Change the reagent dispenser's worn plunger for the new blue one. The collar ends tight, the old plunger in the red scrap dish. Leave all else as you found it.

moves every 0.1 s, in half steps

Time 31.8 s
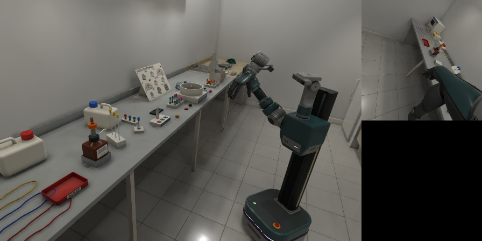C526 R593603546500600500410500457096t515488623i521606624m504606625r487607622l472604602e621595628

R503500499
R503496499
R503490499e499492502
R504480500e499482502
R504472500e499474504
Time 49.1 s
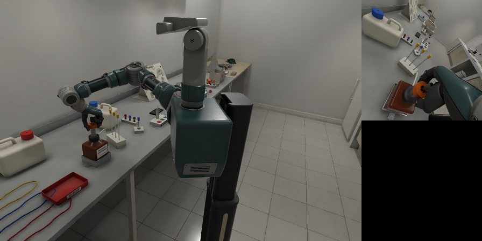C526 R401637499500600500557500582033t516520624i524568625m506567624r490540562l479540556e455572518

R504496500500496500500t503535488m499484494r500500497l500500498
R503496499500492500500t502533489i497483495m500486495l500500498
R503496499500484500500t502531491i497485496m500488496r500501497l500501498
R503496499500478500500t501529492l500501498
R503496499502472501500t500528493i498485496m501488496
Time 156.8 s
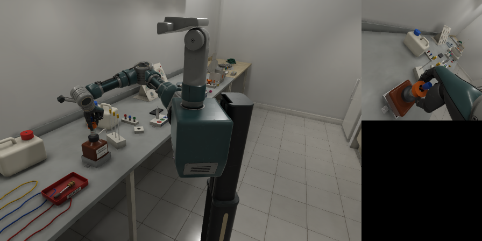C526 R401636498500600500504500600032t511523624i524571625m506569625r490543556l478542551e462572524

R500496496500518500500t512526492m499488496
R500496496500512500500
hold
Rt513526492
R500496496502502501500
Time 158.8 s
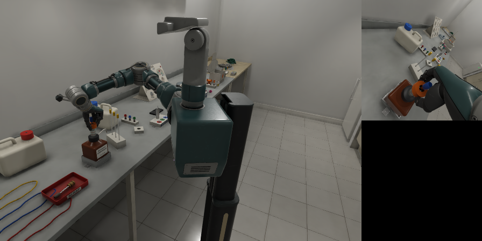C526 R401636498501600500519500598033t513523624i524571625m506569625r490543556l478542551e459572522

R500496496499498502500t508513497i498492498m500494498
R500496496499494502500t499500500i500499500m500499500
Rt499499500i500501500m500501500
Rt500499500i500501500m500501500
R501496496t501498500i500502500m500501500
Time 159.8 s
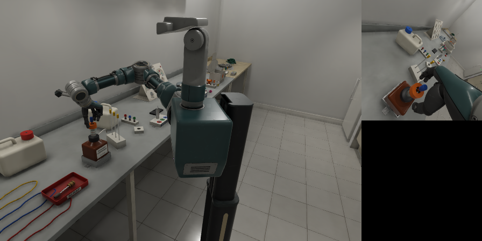C526 R401629498500600499517501599069t514506624i524590626m506590625r490540562l478540556e460571522

R501430496502498501500r500500504l500500503e507472498
R503428497l500500502e507462494
R503430499r500500502e508452490
R503432499t501500500e511450489
R503440499r500500501l501500501e511456489
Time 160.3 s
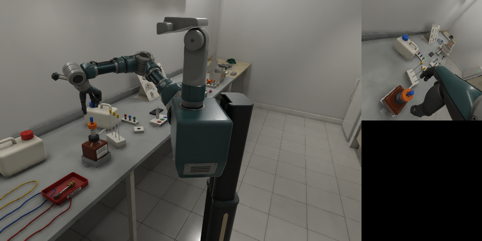C526 R401612498500600500516500599076t515501624i524592625m506592625r490540565l478540558e463560521

R503452499e508464490
R503468499e507476494
R503482499500498500500l500499501e503488497
R501492496
hold
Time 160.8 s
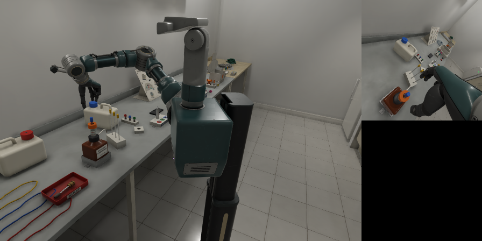C526 R401604498500600500515500599076t515501624i524592625m506592625r490540566l479539560e464554519

R503498497
hold
R503498499
hold
hold
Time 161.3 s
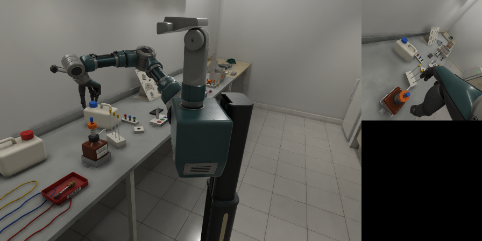C526 R401604498500600500515500599076t515501624i524592625m506592625r490540566l478539560e464554519

hold
hold
hold
hold
hold
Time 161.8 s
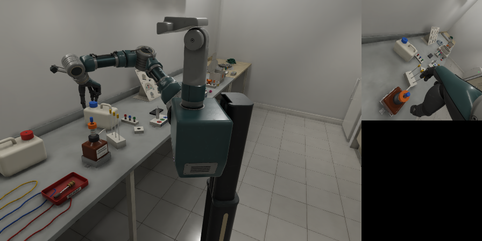C526 R401604498500600500515500599076t515501624i524592625m506592625r490540566l478539560e464554519

done
